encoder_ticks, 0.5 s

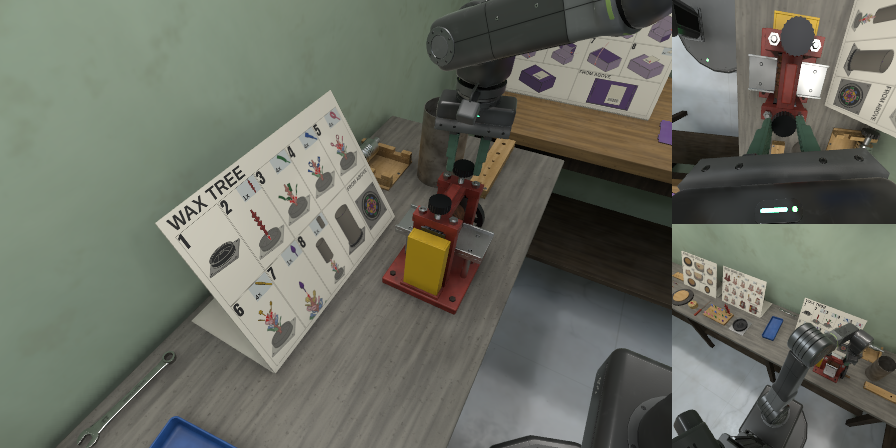R joints 22 29 88 0 63 56, 470 -235 202, 0 -1 -100, 98 22 0, 34. Torso joints 454. Camera 326 355 626, 42 -59 -69, -84 -54 -5
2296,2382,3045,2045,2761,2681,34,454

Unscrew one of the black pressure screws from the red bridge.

2297,2382,3045,2049,2763,1914,24,454
